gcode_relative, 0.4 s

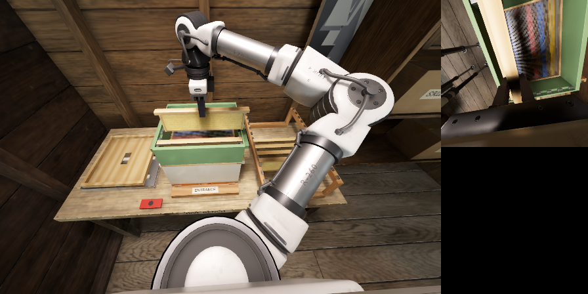R 683 36 426, 0 0 -100, 100 -1 0, 21. Base. Camera 249 -4 732, 65 -4 -76, -5 -100 0

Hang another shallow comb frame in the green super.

G91 G1 X2.9 Y12.5 Z-1.2 A0.0 B0.0 C0.0 S0.2
